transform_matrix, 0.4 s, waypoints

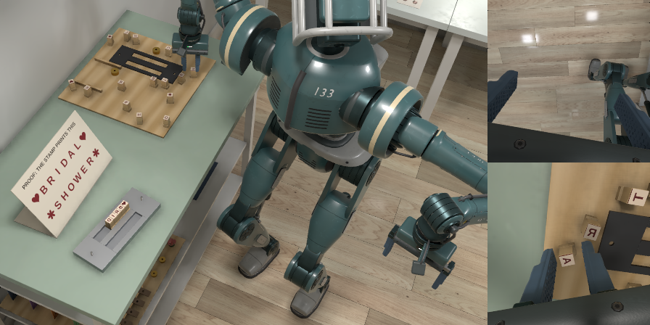R -27 -492 68, 1 0 -100, 61 -79 0, 30. L 296 433 302, 0 0 -100, 0 -100 0, 110. Base. Camera 1044 499 1456, -50 -35 -79, -63 78 5
right matrix: 0.793 0.609 0.012 -0.027 0.609 -0.793 0.004 -0.492 0.012 0.004 -1.000 0.068; gripper: 0.030
left matrix: 1.000 -0.001 0.000 0.296 -0.001 -1.000 -0.001 0.433 0.000 0.001 -1.000 0.302; gripper: 0.110
base: 0.000 0.000 0.000

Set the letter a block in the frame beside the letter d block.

right matrix: 0.789 0.615 0.006 -0.040 0.615 -0.789 -0.004 -0.497 0.003 0.007 -1.000 0.067
left matrix: 1.000 -0.001 0.000 0.296 -0.001 -1.000 0.000 0.433 0.000 0.000 -1.000 0.302
